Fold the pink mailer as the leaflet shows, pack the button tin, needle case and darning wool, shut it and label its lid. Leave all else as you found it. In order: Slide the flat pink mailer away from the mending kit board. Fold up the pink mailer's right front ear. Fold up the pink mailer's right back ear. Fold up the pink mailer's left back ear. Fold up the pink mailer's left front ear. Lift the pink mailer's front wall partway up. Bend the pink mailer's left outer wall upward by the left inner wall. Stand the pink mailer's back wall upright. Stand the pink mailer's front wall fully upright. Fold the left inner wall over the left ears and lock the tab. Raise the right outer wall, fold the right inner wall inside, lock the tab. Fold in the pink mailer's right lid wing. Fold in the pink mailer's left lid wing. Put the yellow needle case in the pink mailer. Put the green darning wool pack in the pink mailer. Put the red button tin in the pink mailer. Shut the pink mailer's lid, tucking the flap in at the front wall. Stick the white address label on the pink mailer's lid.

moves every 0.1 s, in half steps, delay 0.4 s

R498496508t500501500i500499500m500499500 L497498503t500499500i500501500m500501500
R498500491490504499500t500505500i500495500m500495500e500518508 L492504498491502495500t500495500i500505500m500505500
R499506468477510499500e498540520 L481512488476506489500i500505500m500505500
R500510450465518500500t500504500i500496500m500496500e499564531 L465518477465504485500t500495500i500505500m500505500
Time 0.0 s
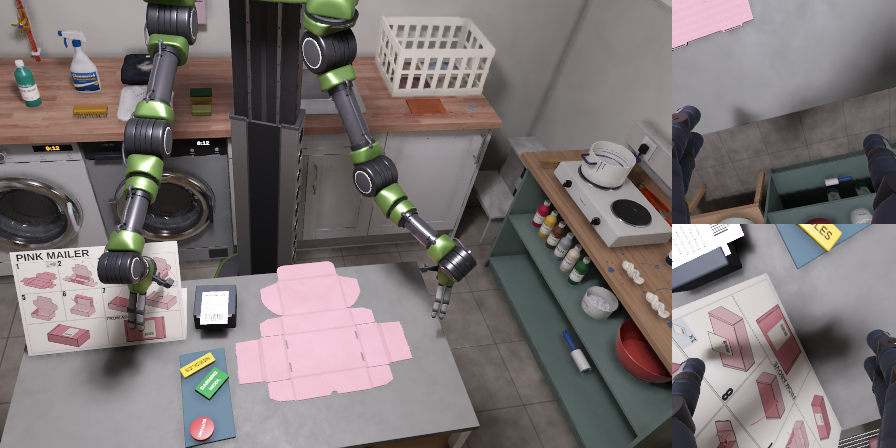C545 R404793456500600500484500401126t500425646i512574647m488574647e401706520 L609813493500600500516500599126t500575645i512426647m488426647e551739540

R500506444458522500500t500504500i500496500m500496500e499568537 L446518471458498481500t500495500i500504500m500504500
R502498446456524499500t500504500i500496500m500496500 L431512467457488483500t500495500i500505500m500505500
R501492454457524497500t500504500i500496500m500496500 L418506467459478483500t500496500i500504500m500504500
R502486467457526496500t500504500i500496500m500496500 L411500469462470488500t500496500i500504500m500504500
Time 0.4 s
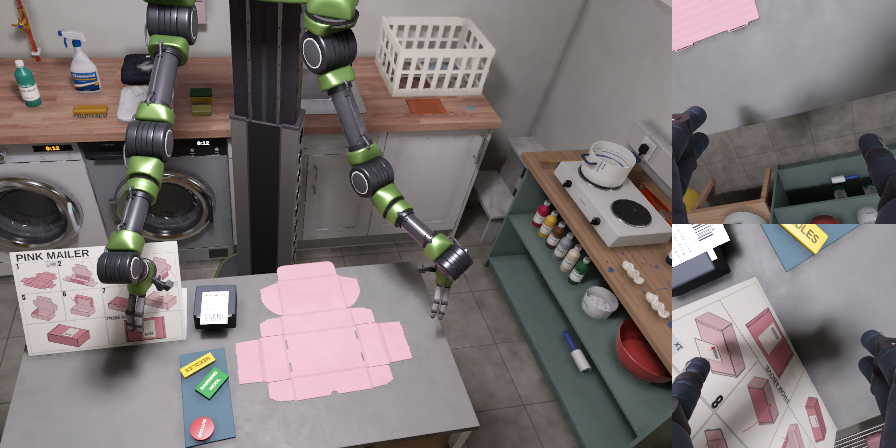C545 R404794451500600490479491403121t500430646i512568647m488568647e401712523 L607815490504599490519509598122t500570646i512431647m488431647e546745545

R499478481457528496500t500504500i500496500m500496500 L407496470466466490500t500496500i500504500m500504500
R498470499459530496500t500504500 L404494473468462495500t500496500i500504500m500504500
R495460517461532497500t500504499i500497499m500497499 L401492474470460495500t500496500i500504500m500504500
R493448531464534495500t500504499i500497499m500497499 L400490478469460499500t500496500i500504500m500504500
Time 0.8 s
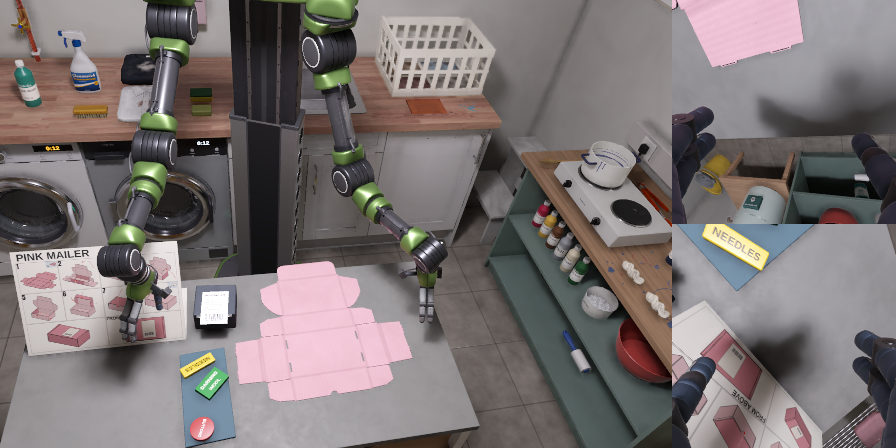C545 R404794441498594467466468412111t500435646i512563647m488563647e401725531 L595816484516594469511530595110t500564646i512437647m488437647e534754556

R490438541468538496500t500504500i500496500m500496500 L399490480469460499500t500496500i500504500m500504500
R484432545472540496500t500505500i500495500m500495500 L401490483470460501500t500496500i500504500m500504500
R480430544479544494500t500506500i500494500m500494500 L400490484470460503500t500496500i500504500m500504500
R476434539483546493500 L400490486471460506500t500496500i500504500m500504500
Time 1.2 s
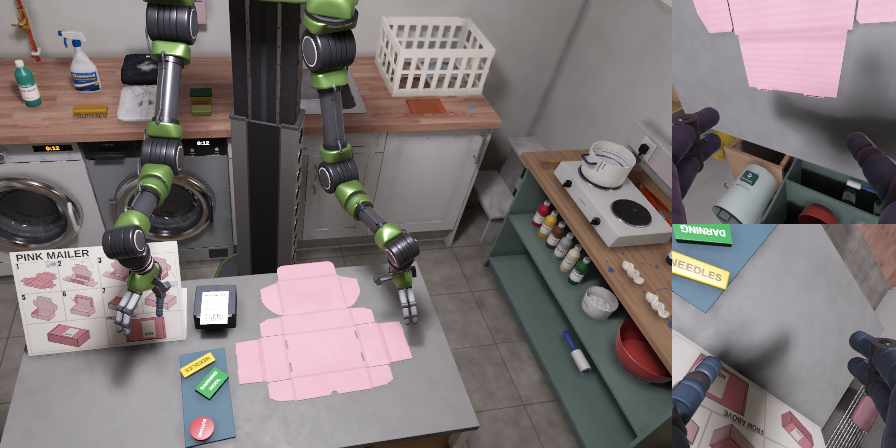C545 R404788442491585448450451429101t500440645i512559647m488559647e401740545 L579815479528586457491547588101t500559646i512442647m488442647e524759564

R475438534488548490500t500505500i500495500m500495500 L399490488470460508500t500496500i500504500m500504500
R474444532493548489500t500506500i500495500m500495500 L398488490471460512500t500496500i500504500m500504500
R473448527495548488500t500506500i500495500m500495500 L397488494471460514500t500496500i500505500m500505500
R471454527498546487500t500505500i500495500m500495500 L396490498472460517500t500496500i500505500m500505500
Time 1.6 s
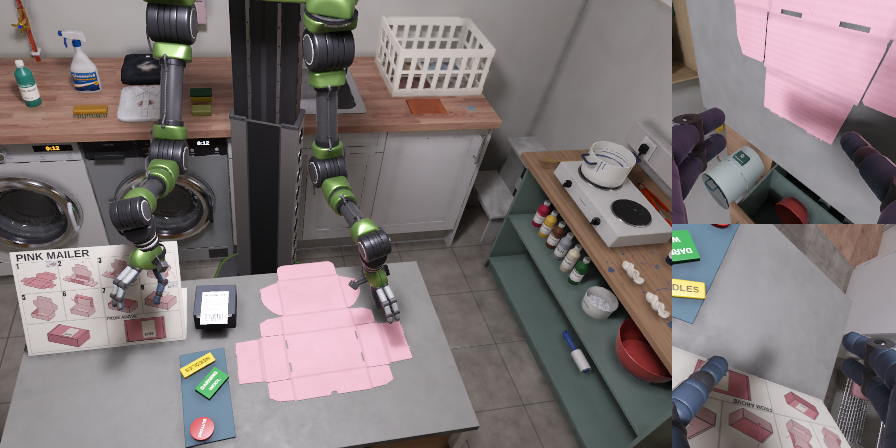C545 R401776448480577440433444450090t500446645i512553646m488553646e401749556 L563814475538578451472560574092t500555646i512446647m488446647e517761571

R470458529500546485500t500505500i500495500m500495500 L395490502474460517500t500496500i500505500m500505500
R471462533501546484500t500505500i500495500m500495500 L394490504477462520500t500496500i500505500m500505500
R473466536501546484500t500505500i500495500m500495500 L393490507478462523500t500496500i500505500m500505500
R475472541501546482500t500505500i500495500m500495500 L393490509480462525500t500496500i500505500m500505500
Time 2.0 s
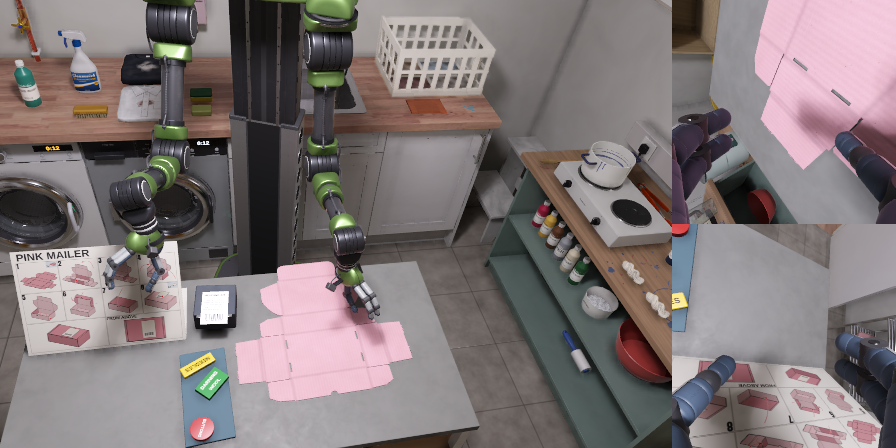C545 R396768453469577445419448473078t500453645i512548646m488548646e401750559 L546812474545573448452569555082t500550646i512451647m488451647e513763578

R478476546501546482500t500505500i500495500m500495500 L392490513481462528500t500495500i500505500m500505500
R480480552502544480500t500505500i500495500m500495500 L390488517483462530500t500495500i500505500m500505500
R483484557502544480500t500505500i500495500m500495500 L389488521484464531500t500495500i500505500m500505500
R483490564501544477500t500505500i500495500m500495500 L391490523488464534500t500495500i500505500m500505500
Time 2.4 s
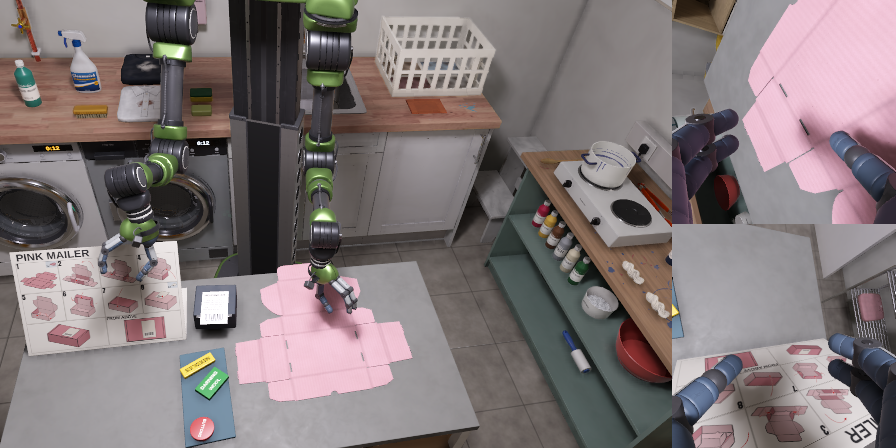C545 R391762459463581454410456496067t500458645i512542646m488542646e400751559 L528810474548572450434567533072t500545646i512457647m488457647e511763583

R484492566499544477500t500505500i500495500m500495500 L390490525490466534500t500495500i500505500m500505500
R485494571498544479500t500505500i500495500m500495500 L389490529491466537500t500495500i500505500m500505500
R486494573498544479500t500505500i500495500m500495500 L390490532493468538500t500495500i500505500m500505500
R488496574496544478500t500505500i500495500m500495500 L390488533494468540500t500495500i500505500m500505500
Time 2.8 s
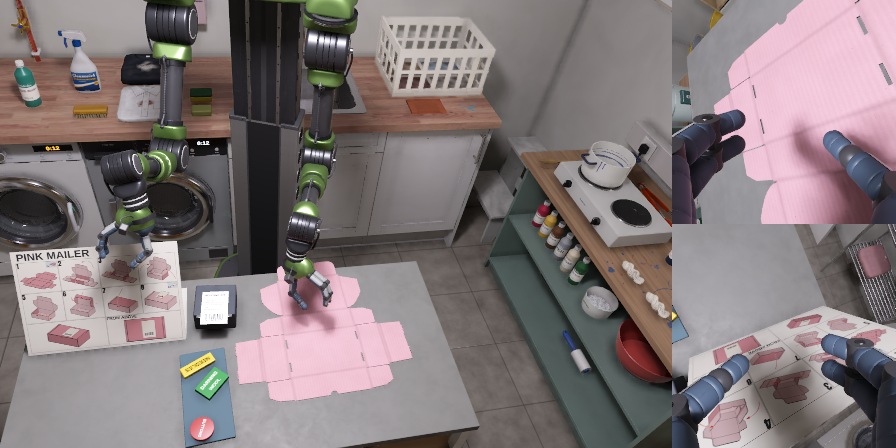C545 R388759468463586465407467519055t500464645i512537646m488537646e398753563 L510809477546575453418557511060t500540646i512462647m488462647e510763587

R489498576494544477500t500505500i500495500m500495500 L391488536498470541500t500495500i500505500m500505500
R489500576494544477500t500505500i500495500m500495500 L390488538500470542500t500495500i500505500m500505500
R489500578494544477500t500505500i500495500m500495500 L389490542502472542500t500494500i500505500m500505500
R489500578492542479500t500505500i500495500m500495500 L389490542502472542500t500494500i500505500m500505500
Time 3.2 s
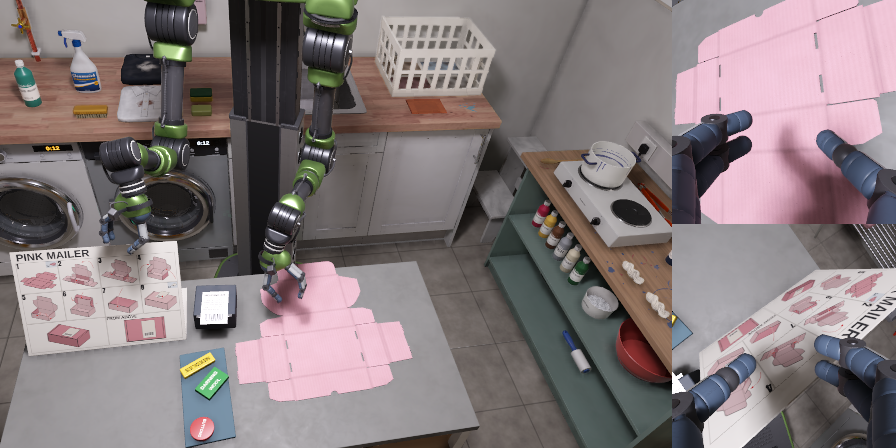C545 R386759480466590473412480543044t500470645i512531646m488531646e398756571 L491807482538582458408538492049t500534646i512468647m488468647e511763589

R489500578492542479500t500505500i500495500m500495500 L389490544504472543500t500494500i500505500m500505500
R491500579490542478500t500505500i500495500m500495500 L388488546506474543500t500494500i500505500m500505500
R491500579490544478500t500505500i500495500m500495500 L387490547506474543500t500494500i500505500m500505500
R494500563493534483500t500505500i500495500m500495500 L409490537504480537500t500494500i500505500m500505500
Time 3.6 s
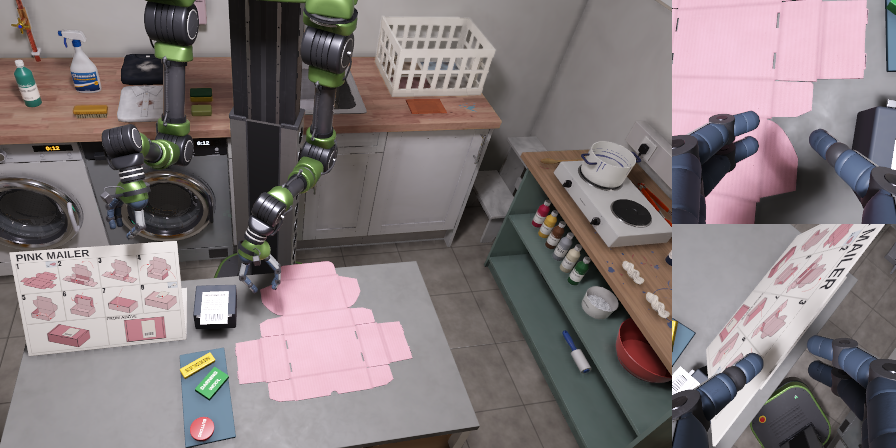C545 R384759492472593477424493564033t500476645i512525646m488525646e398760583 L472806488524590463404516475037t500527646i512473647m488473647e512763591

R497500539495522490500t500505500i500495500m500495500 L445494523t500494500i500505500m500505500
Rt500505500i500495500m500495500 L478496510501496511500t500494500i500505500m500505500
Rt500505500i500495500m500495500 Lt500494500i500505500m500505500
Rt500504500i500495500m500495500 Lt500494500i500505500m500505500
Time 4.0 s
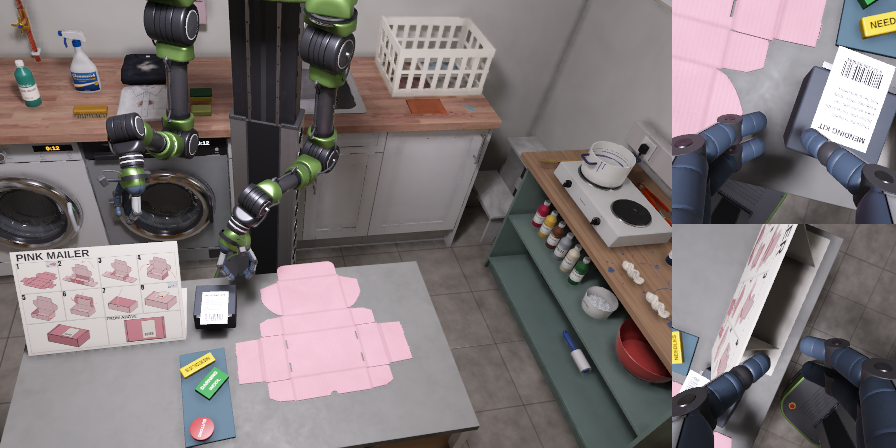C545 R383759505478595478441505580021t500482645i512520646m488520646e399763596 L453804495508595468408494461024t500520646i512479647m488479647e513763591

R501498502i500495500m500495500 Li500506500m500506500
Ri500499500m500499500 Lt500499500i500501500m500501500
Rt500506498i500496499m500496499 Lt500495498i500504499m500504499
R501498504t500501500i500499500m500499500 L501498504t500499500i500503500m500503500
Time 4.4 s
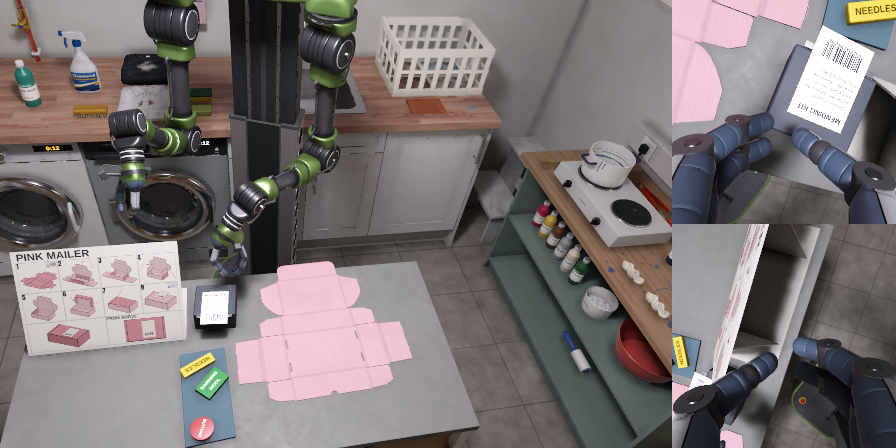C545 R383759506479595478445507583010t500488645i512514647m488514647e400763598 L450804496504595469409490460012t500513646i512485647m488485647e513763592

R502496507t500503499i500497499m500497499 L503498505
Rt500497501i500499500m500499500 Li500501500m500501500
Rt500498501 Lt500501500
hold
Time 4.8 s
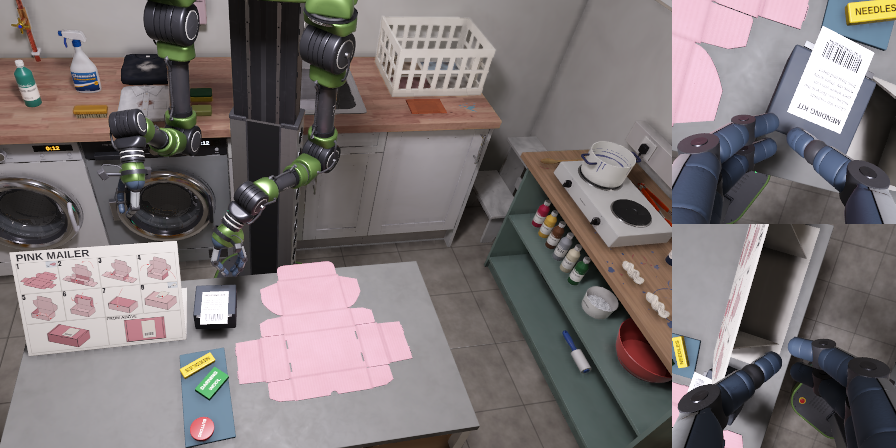C545 R383759507479595478444507583002t500491644i512511646m488511646e400763598 L450804496504595469409490460003t500509645i512489646m488489646e513763592

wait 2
B501502503
B504510516
B507521533
B510531547
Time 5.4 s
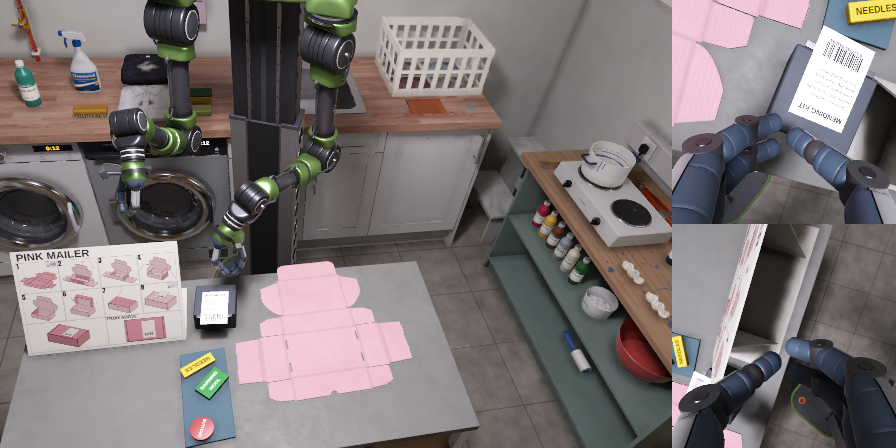C545 R383759507479595478444507583004t500489646i512510646m488510646e400763598 L451804497504595469409490460004t500511645i512490646m488490646e513763592

R517498495 B511534552
B510531547
B507521531
B503508512
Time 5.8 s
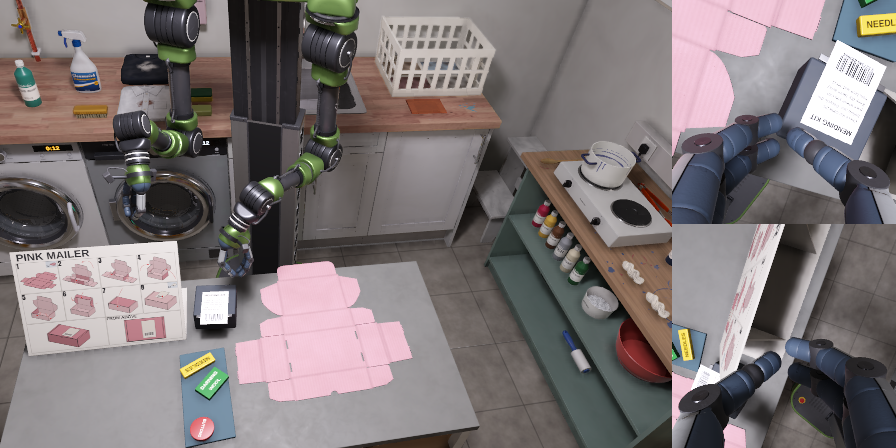C545 R393759500481595476439508579004t500489646i512510646m488510646e409763590 L462804494506595469412491454004t500511645i512490646m488490646e522763593

B500500502
B499499501
B500501503
B501503505
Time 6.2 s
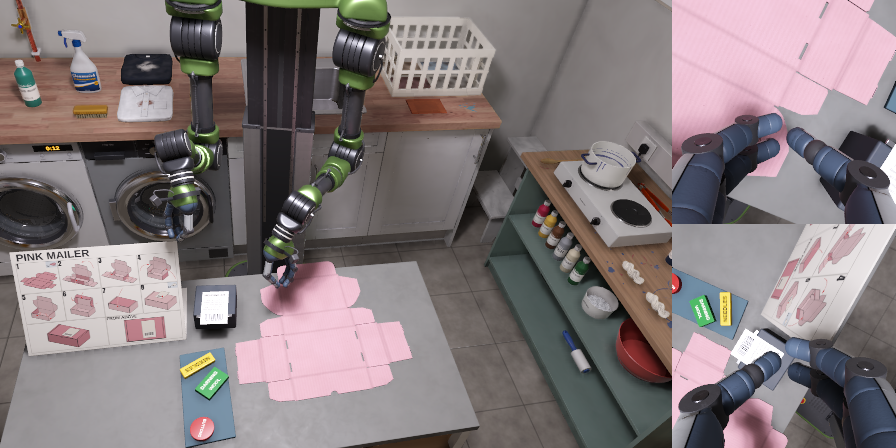C545 R423759486482595475430506571004t500489646i512510646m488510646e421763580 L492805489508595470418490444004t500511645i512490646m488490646e534763595

B502505507
B502506508
B502506509
B502506510
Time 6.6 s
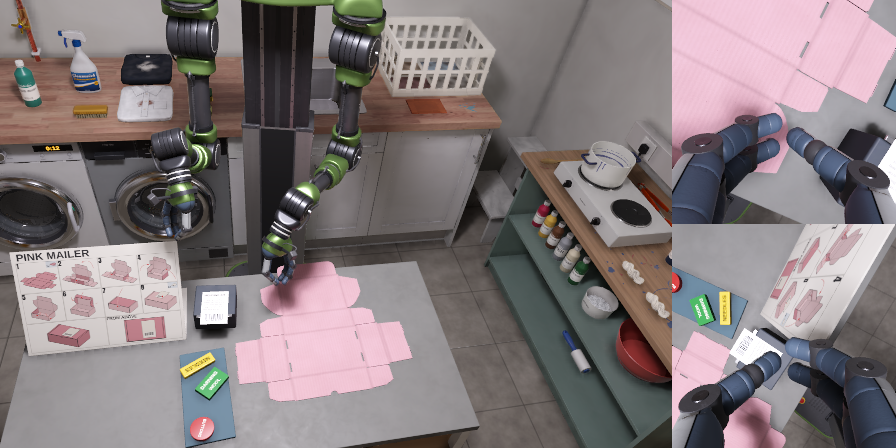C545 R419759488484595474430508571004t500489646i512510646m488510646e421763580 L488804490510595470418491443004t500511645i512490646m488490646e533763595

B503507511
B503508512
B503508513
B503509514
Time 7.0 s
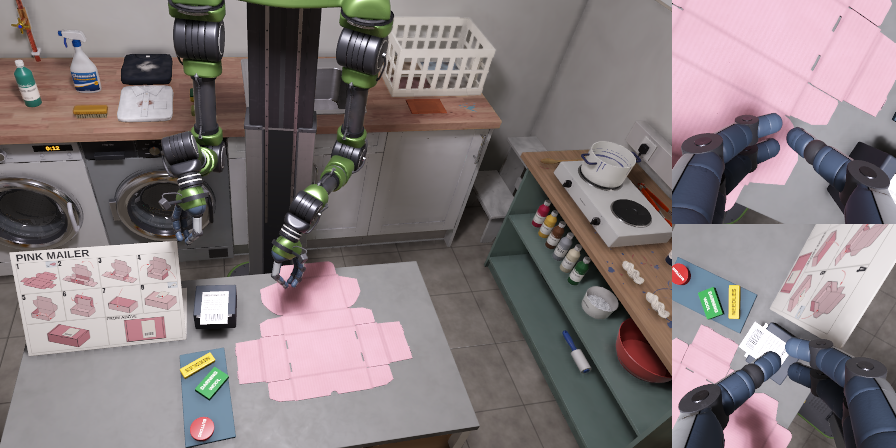C545 R427759485484595474428507569004t500489646i512510646m488510646e425763578 L496804489510595470420490441004t500511645i512490646m488490646e537763596

B503509514
B504510515
B504510516
B504510516
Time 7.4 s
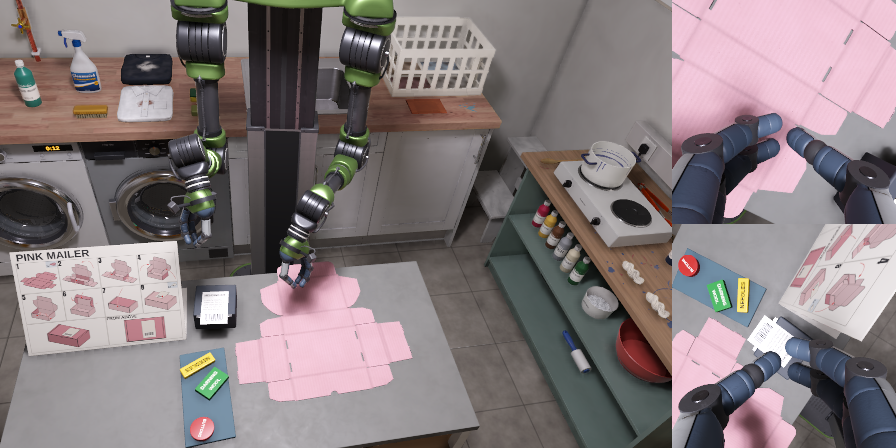C545 R434759482485595473426507567004t500489646i512510646m488510646e429763574 L503804489511595471422490438004t500511645i512490646m488490646e541763597

B503510516
B503510516
B503510516
B504510516
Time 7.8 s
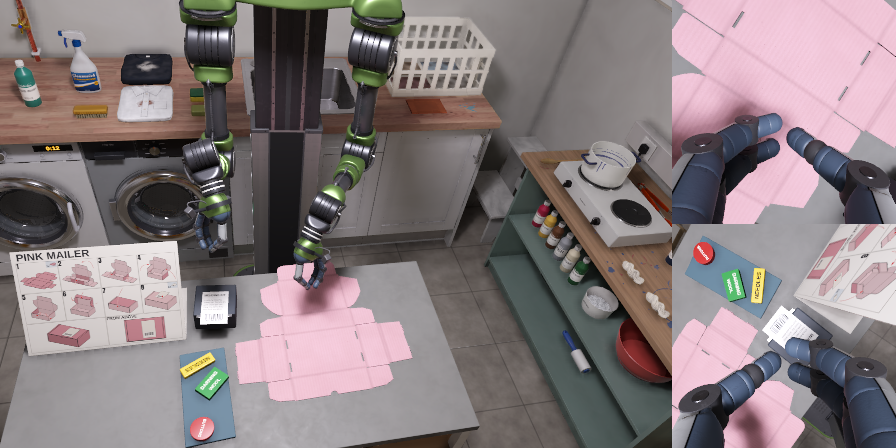C545 R445759479486595472423507563004t500489646i512510646m488510646e435763571 L513804489513595471425490435004t500511645i512490646m488490646e545763598

B504510516
B504510515
B503510514
B503509514
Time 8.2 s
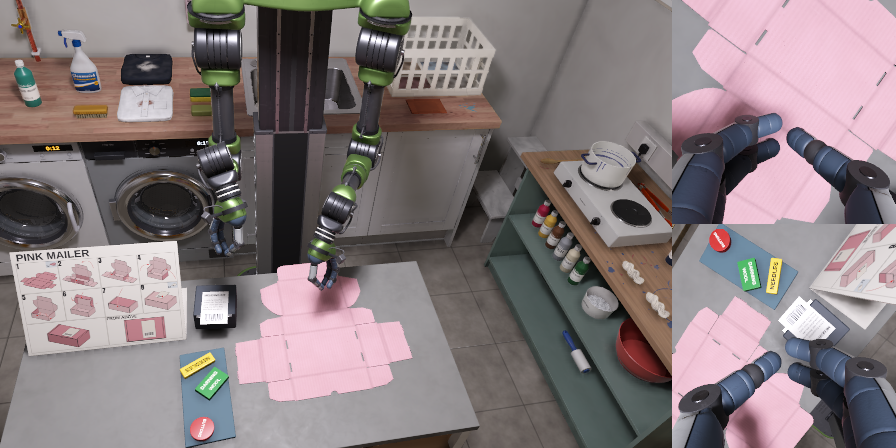C545 R455759476488595472420507559004t500489646i512510646m488510646e442763568 L523804490514595472428490431004t500511645i512490646m488490646e550763601

B503508514
B503508513
B503508511
B502507510
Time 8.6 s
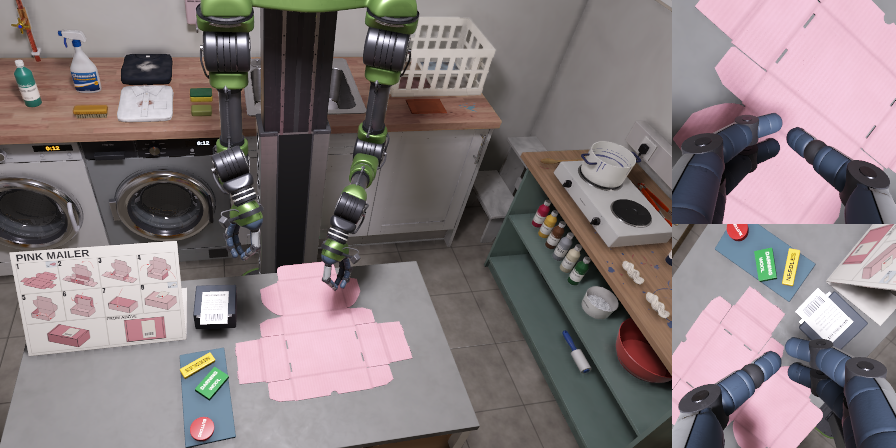C545 R466759474489595471417507556004t500489646i512510646m488510646e448763565 L532804490515595473431490428004t500511645i512490646m488490646e555763602

B502506509
B502505508
B502504507
B501503506
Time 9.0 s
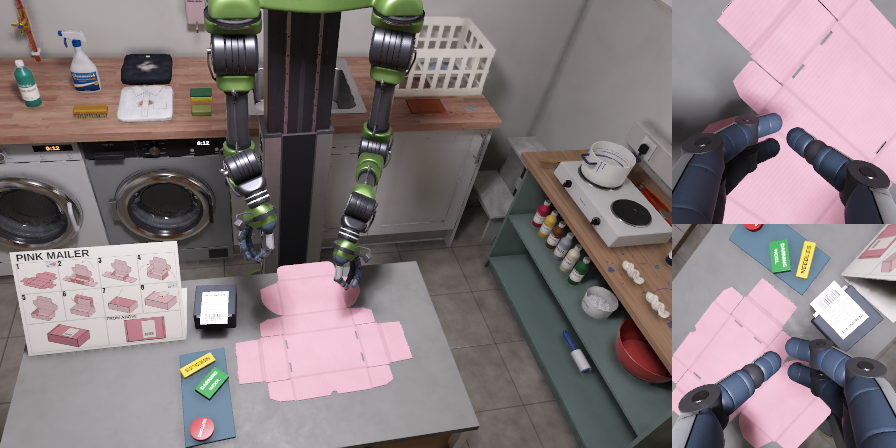C545 R474759473490595471415507553004t500489646i512510646m488510646e452763563 L540804491516595473434490426004t500511645i512490646m488490646e558763604

B501503505
hold
hold
hold
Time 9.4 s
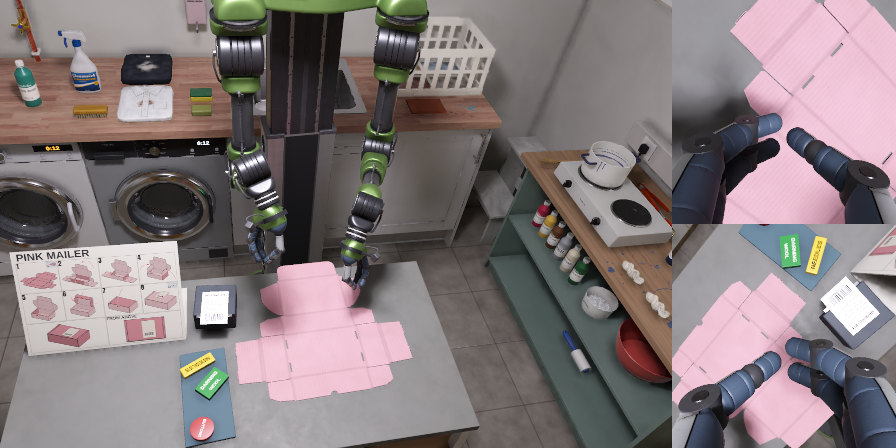C545 R479759472491595471414507551004t500489646i512510646m488510646e455763562 L545804492517595474436490424004t500511645i512490646m488490646e560763605

hold
hold
hold
hold
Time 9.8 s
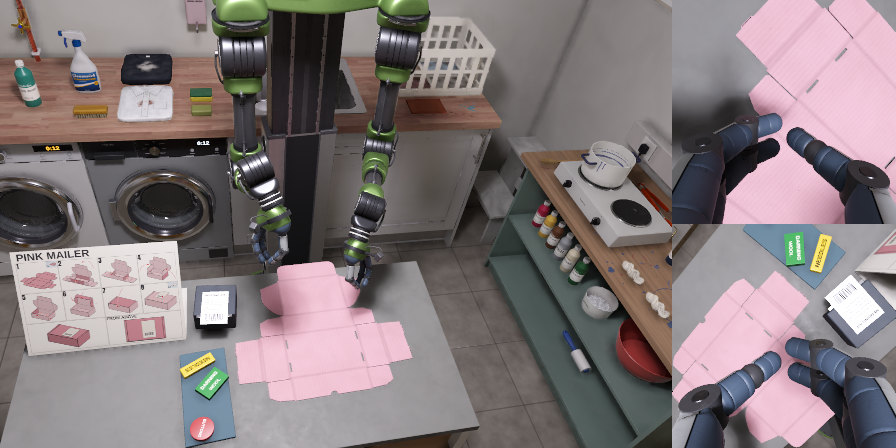C545 R481759472491595471414507550004t500489646i512510646m488510646e456763561 L547804492517595474436490424004t500511645i512490646m488490646e561763605

hold
hold
hold
hold
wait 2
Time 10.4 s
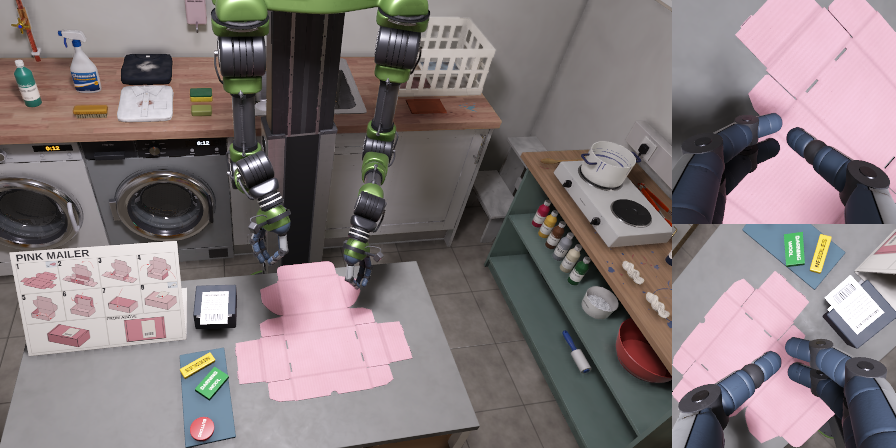C545 R481759472491595471414507550004t500489646i512510646m488510646e456763561 L546804492517595474436490424004t500511645i512490646m488490646e561763605

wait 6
R500504503 L500504503
R500516503e500518500 L500516503e500518500
R500534503e501536499 L500534503e500536500
R500552503e500552500 L499552501e500552500
R499564501e497556506 L500564500e500556500
R499564501e499556507 L500564500e500556500
R500558503e500554503 L500558503e500554500
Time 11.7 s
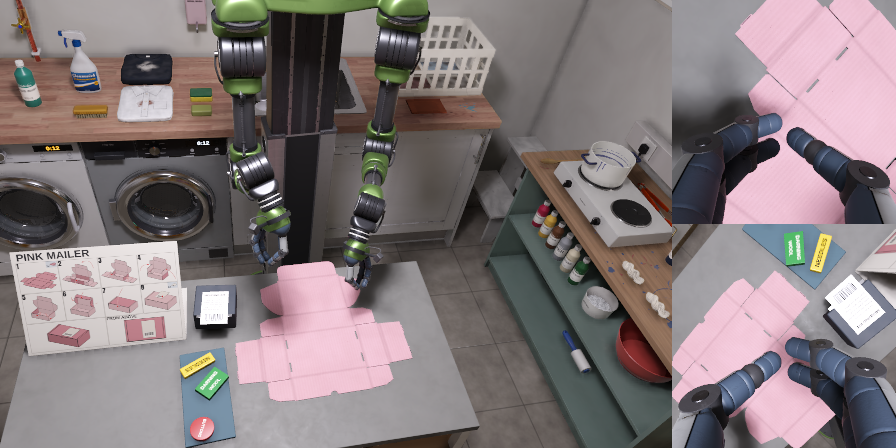C545 R481762472491595471414507550004t500489646i512510646m488510646e456765562 L546807493517595474436490424004t500511645i512490646m488490646e561765606

R500552503e500554500 L500554503e500554500
R500550503e501554499 L500552503e500554500
R500544503e501554493 L500544503e500554497
R500530503e502544489 L500530503e500546497
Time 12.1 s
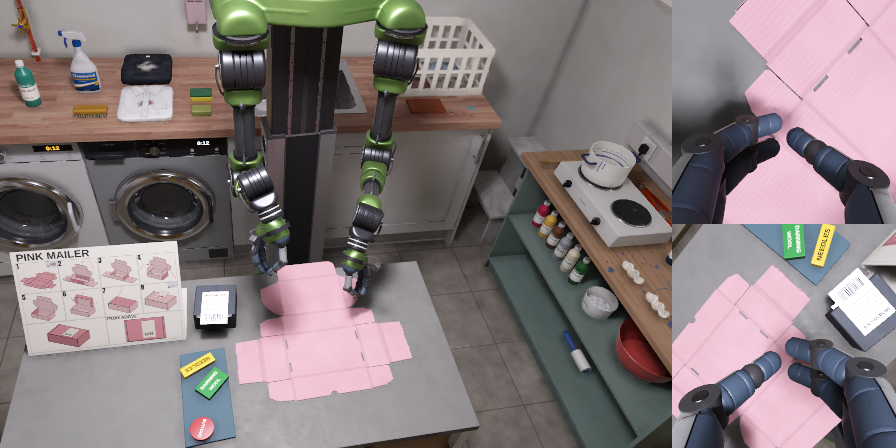C545 R481772472491595471414507550004t500489646i512510646m488510646e456774563 L546817492517595474436490424004t500511645i512490646m488490646e561774606

hold
hold
hold
hold
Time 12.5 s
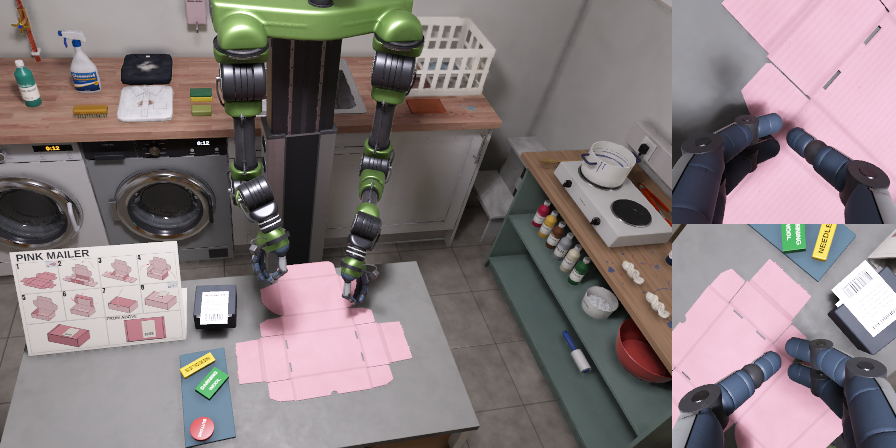C545 R481780472491595471414507550004t500489646i512510646m488510646e456783562 L546825493517595474436490424004t500511645i512490646m488490646e561783606

R500536508499502499500 L513516512499494501500
R502572515500504497500 L528532520497488506500
R504602523500506497500 L529540522497486506500
R504608525498506496500 L519538518497488506500
